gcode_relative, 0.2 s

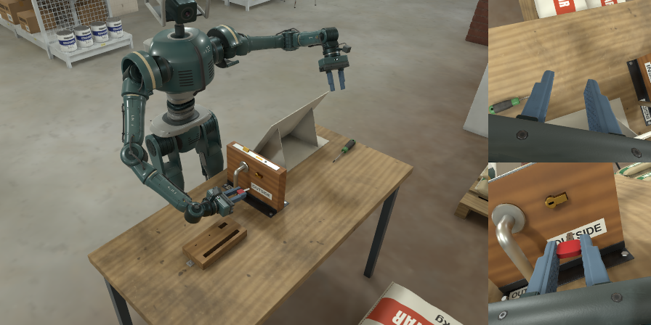R 510 -132 118, 9 99 -10, 99 -10 -11, 25. L 547 377 395, 51 -24 -82, -42 -91 1, 36. Base. Camera 1346 -920 1131, -57 55 -60, 70 72 0

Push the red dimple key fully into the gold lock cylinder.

T1 G91 G1 X-2.7 Y16.2 Z1.3 A3.7 B-4.4 C3.9 S0.7
